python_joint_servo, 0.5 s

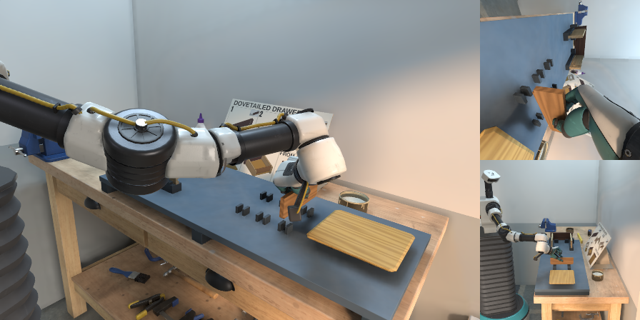R joints 21 69 52 115 -70 -133, 455 -664 131, 71 -22 -67, 29 96 0, 5, tips 15 36 124, 24 56 126, 6 56 125, -10 41 57, -22 41 52. Torso joints 405. Base. Camera -281 -792 462, 88 34 -32, 38 -93 4
arm.servo_j([0.369, 1.208, 0.906, 2.003, -1.229, -2.329])
arm.gripper.move(0.005)
arm.move_thumb(0.015, 0.036, 0.124)
arm.move_index(0.024, 0.056, 0.126)
arm.move_middle(0.006, 0.056, 0.125)
arm.move_ring(-0.010, 0.041, 0.057)
arm.move_little(-0.022, 0.041, 0.052)
torso.move(0.405)
base.move(0.000, 0.000, 0.000)

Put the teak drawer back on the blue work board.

arm.servo_j([0.226, 1.289, 1.196, 2.040, -1.050, -2.128])
arm.gripper.move(0.000)
arm.move_thumb(0.016, 0.052, 0.118)
arm.move_index(0.022, 0.047, 0.123)
arm.move_middle(0.005, 0.048, 0.121)
arm.move_ring(-0.011, 0.043, 0.056)
arm.move_little(-0.022, 0.042, 0.051)
